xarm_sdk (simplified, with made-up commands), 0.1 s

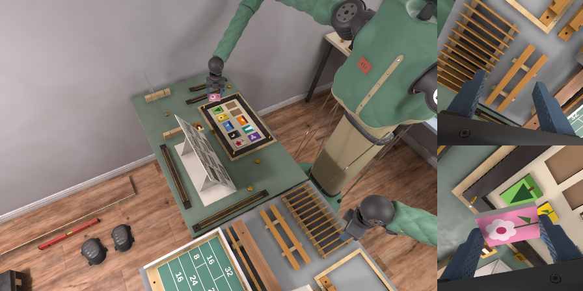R 550 -583 138, 10 11 -99, -92 40 -5, 67. L 503 408 334, 0 0 -100, 92 39 0, 58. Base. Camera 1039 434 1267, -25 -50 -83, -89 45 1
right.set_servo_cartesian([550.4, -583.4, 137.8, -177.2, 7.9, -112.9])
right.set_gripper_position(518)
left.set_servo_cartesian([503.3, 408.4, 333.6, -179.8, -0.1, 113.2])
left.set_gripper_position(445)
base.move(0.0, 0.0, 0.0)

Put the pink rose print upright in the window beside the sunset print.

right.set_servo_cartesian([502.1, -549.3, 111.3, -177.3, 7.9, -102.9])
right.set_gripper_position(481)
left.set_servo_cartesian([503.5, 408.4, 333.5, -179.8, -0.1, 113.2])
